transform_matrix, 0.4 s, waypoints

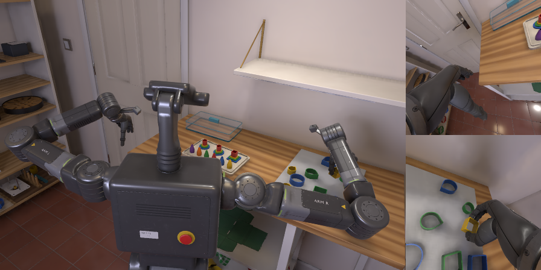R 351 -608 92, 0 0 -100, 51 -86 0, 31, tips 15 23 124, 23 69 125, 6 69 125, -10 43 56, -22 42 51. L 446 270 137, 0 0 -100, -100 0 0, 96, tips 15 12 123, 21 -106 124, 4 -106 125, -13 -107 122, -28 -104 102. Base. Camera -617 -131 758, 87 5 -49, 8 -100 2
right matrix: 0.858 0.514 0.001 0.351 0.514 -0.858 0.001 -0.608 0.002 0.000 -1.000 0.092; gripper: 0.031; thumb: 0.015 0.023 0.124; index: 0.023 0.069 0.125; middle: 0.006 0.069 0.125; ring: -0.010 0.043 0.056; little: -0.022 0.042 0.051
left matrix: 0.000 -1.000 0.002 0.446 -1.000 0.000 0.001 0.270 -0.001 -0.002 -1.000 0.137; gripper: 0.096; thumb: 0.015 0.012 0.123; index: 0.021 -0.106 0.124; middle: 0.004 -0.106 0.125; ring: -0.013 -0.107 0.122; little: -0.028 -0.104 0.102
base: 0.000 0.000 0.000

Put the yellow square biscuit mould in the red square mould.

right matrix: 0.757 0.654 -0.004 0.409 0.654 -0.757 0.002 -0.463 -0.002 -0.004 -1.000 0.097; gripper: 0.017; thumb: 0.015 0.037 0.121; index: 0.023 0.061 0.123; middle: 0.006 0.063 0.124; little: -0.021 0.041 0.052
left matrix: 0.000 -1.000 0.001 0.446 -1.000 0.000 0.000 0.270 0.000 -0.001 -1.000 0.136
